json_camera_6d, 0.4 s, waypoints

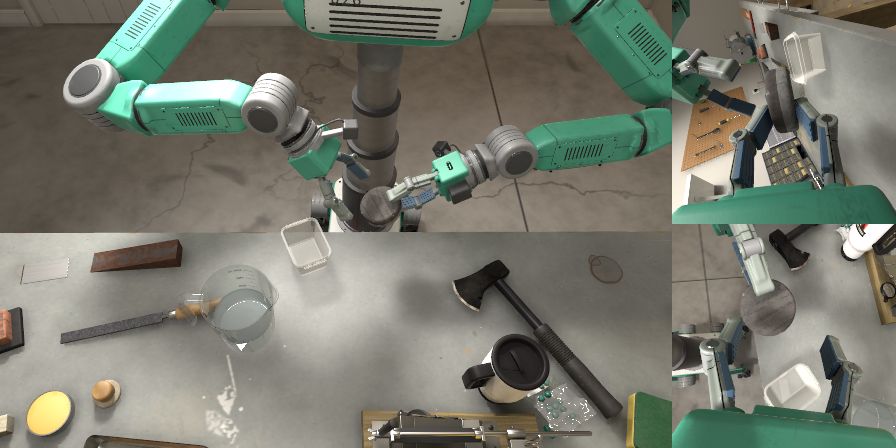R 33 -52 873, 62 60 51, -34 78 -52, 83. L 111 -43 909, -91 39 15, 33 45 83, 26. Base. Camera 1794, 0 -54 -84
{"right": {"position": [0.033, -0.052, 0.873], "rotation": [0.712, -0.148, -0.687, -0.339, 0.784, -0.520], "gripper": 0.083}, "left": {"position": [0.111, -0.043, 0.909], "rotation": [-0.256, -0.806, 0.534, 0.332, 0.445, 0.831], "gripper": 0.026}, "base": [0.000, 0.000, 0.000]}

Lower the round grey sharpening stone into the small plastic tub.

{"right": {"position": [-0.027, -0.042, 0.856], "rotation": [0.641, -0.051, -0.766, -0.486, 0.745, -0.456], "gripper": 0.071}, "left": {"position": [0.058, -0.037, 0.895], "rotation": [-0.269, -0.842, 0.467, 0.620, 0.220, 0.753], "gripper": 0.000}, "base": [0.000, 0.000, 0.000]}
